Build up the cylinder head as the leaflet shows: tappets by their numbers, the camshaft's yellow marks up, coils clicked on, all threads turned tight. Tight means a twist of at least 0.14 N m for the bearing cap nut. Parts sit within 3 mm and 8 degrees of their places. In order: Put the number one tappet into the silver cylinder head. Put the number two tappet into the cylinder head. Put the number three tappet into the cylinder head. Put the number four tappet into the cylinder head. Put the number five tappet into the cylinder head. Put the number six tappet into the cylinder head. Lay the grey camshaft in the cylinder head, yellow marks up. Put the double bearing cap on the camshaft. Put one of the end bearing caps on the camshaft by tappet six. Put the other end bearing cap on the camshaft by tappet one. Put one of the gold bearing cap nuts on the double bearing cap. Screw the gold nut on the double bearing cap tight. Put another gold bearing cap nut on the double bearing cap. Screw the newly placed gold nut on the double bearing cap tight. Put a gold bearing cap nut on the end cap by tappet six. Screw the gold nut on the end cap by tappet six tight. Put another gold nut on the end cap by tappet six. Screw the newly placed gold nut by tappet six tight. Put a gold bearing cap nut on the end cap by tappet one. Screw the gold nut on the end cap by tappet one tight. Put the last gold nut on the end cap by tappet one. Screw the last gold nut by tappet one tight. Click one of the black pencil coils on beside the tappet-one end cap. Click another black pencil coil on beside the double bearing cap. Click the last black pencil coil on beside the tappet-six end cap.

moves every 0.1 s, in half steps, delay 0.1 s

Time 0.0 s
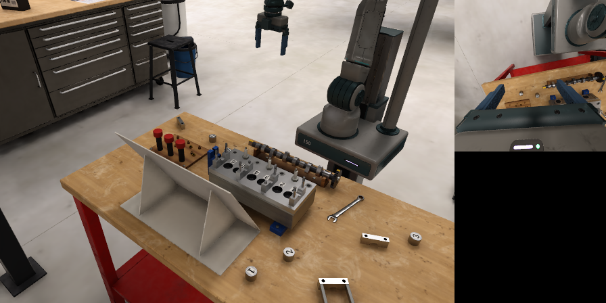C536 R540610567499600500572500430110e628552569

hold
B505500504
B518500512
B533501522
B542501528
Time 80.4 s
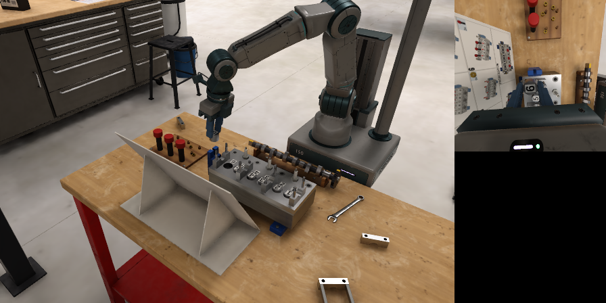C536 R491643470488599509560500580030e575560492

R544570483499502498500
R520578493
R509566498
R502546499
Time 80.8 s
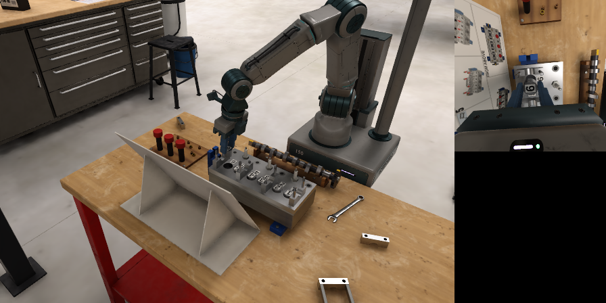C536 R499657467489599509561500579030e579559491

R500530500
R498516501
hold
hold
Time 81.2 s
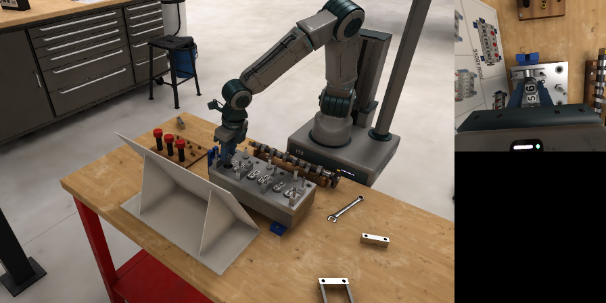C536 R499663467489599508561500579030e577561489

hold
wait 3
R500508500e504504489
R501516502501500502500e501506486
R500518500
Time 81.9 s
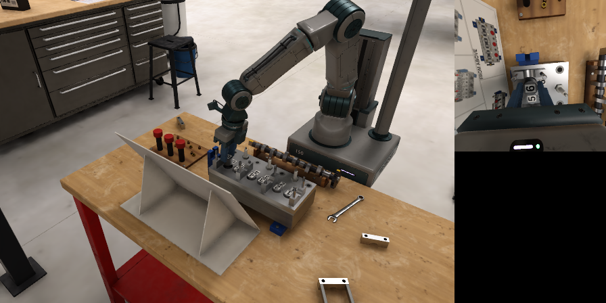C536 R499664467489599508561500579030e577561488

R500516500
R501516502
R501518502
R500518500
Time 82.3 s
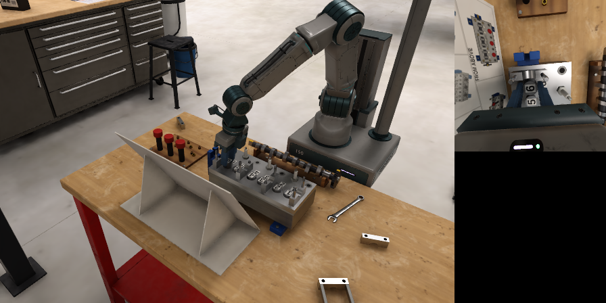C536 R499668467488599509561500579030e577562486

R500516500
R500510500
hold
R500500500
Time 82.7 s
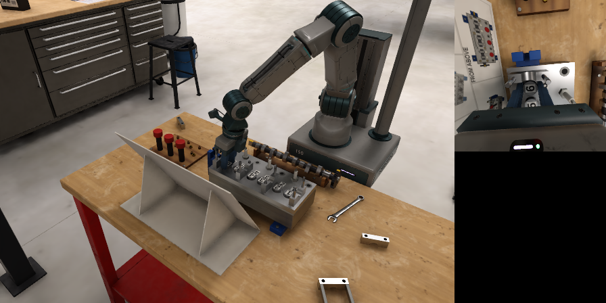C536 R499671467488599509561500579030e575563485

hold
R500500500500500500513
hold
hold
hold
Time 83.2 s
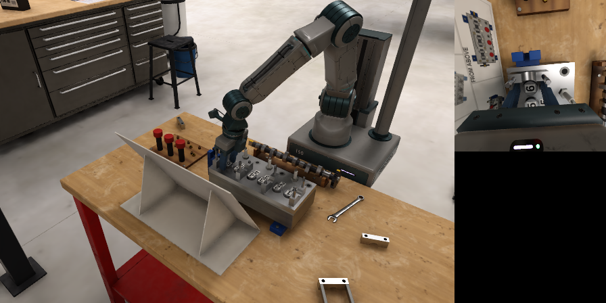C536 R499671467488599509561500579043e575563485

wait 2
R504470502
R511438504500500497500
R536422514505500493500
R559426522508502488511
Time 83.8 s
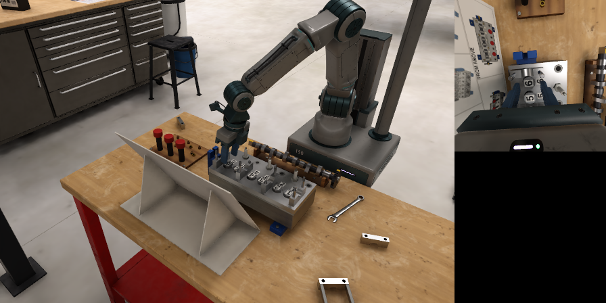C536 R501662468490599509561499579043e578561488

R587450530510502484500
R602478538513502481500e543474550
R612498540514502480500e537480545
R614508539513500478500
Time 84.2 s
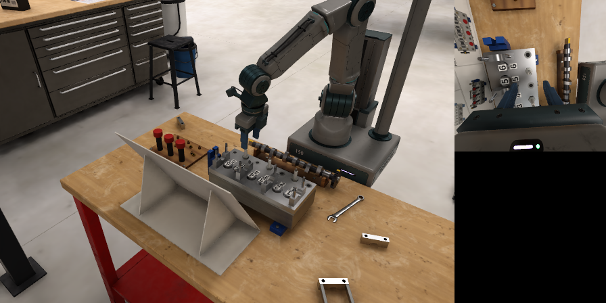C536 R521653475501599517561486578054e587554500

R612512540513500478500
R611518539514502480500
R605534535514502480500
R596550533513502481500
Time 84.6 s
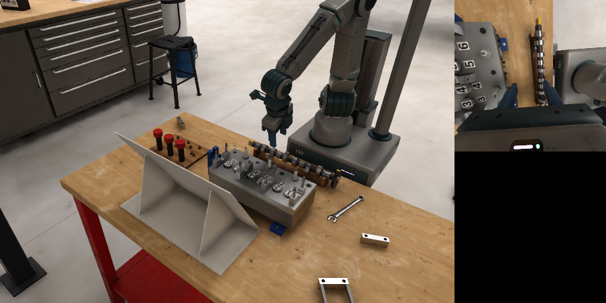C536 R545657483515595526558470575054e592551510

R571568526508502485500
R544576517505500490500
R522568507
R508552503e494518447
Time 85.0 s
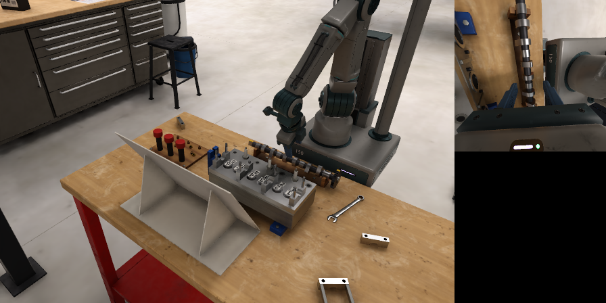C536 R558671488524592532555460573054e592552505

R503528503
hold
R500500500
hold
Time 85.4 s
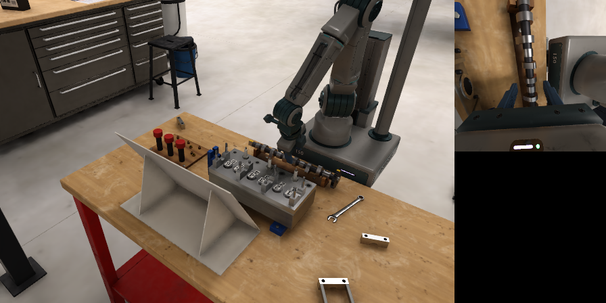C536 R559677488524592531555460573054e591554498

hold
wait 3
R505518506
R511536512
R513540515
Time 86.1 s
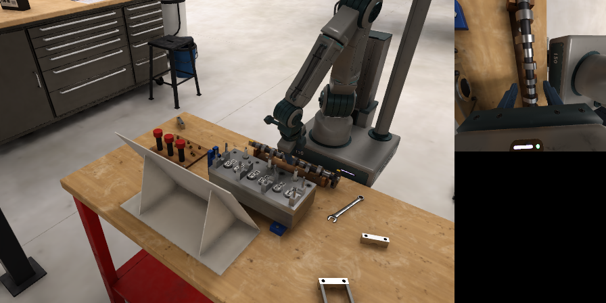C536 R559679489524592531555460573054e591555497

R510536515
R509532513
R505524509
R504512505
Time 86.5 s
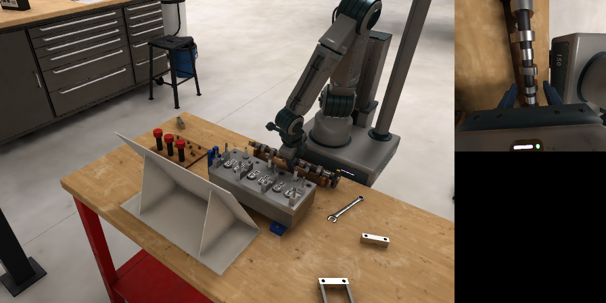C536 R561686491524592531555460573054e589557491

R501504502
hold
R500500500500500500460
R500500500500500500460
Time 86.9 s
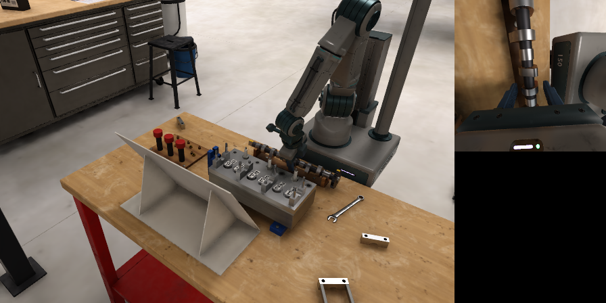C536 R562688492524592531555460573054e588558490

R500500500500500500460
R501498502500500500490
R501498502502500499490
R501498502502500499490
hold
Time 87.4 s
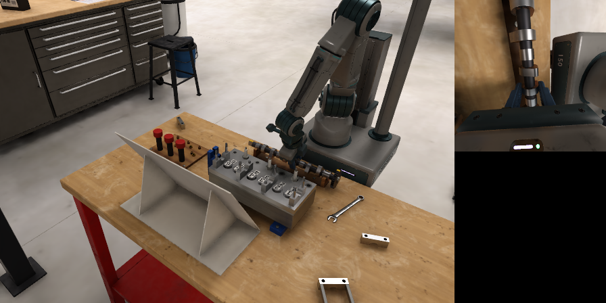C536 R562688492524592531555460573034e588558490

hold
hold
hold
R500476500
R500448500
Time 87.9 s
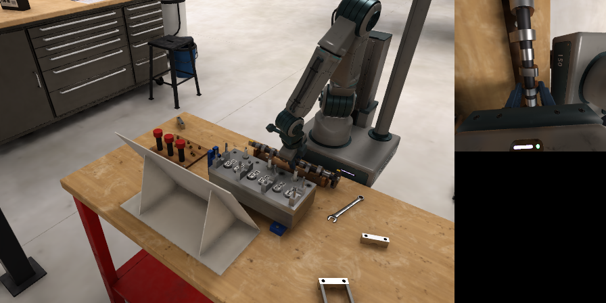C536 R562688492524592532555460573034e588558490

R496418495
R488394486
R479392473500500497500
R470400460502500496500
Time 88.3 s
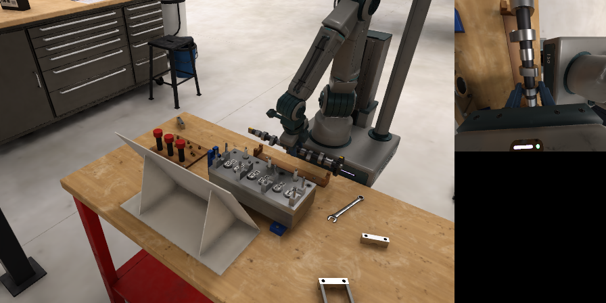C536 R560670490524592532556460573034e593552505

R460416445
R451430434503500497500e496512453
R442448428505500496500e491522423
R439460421505500496500
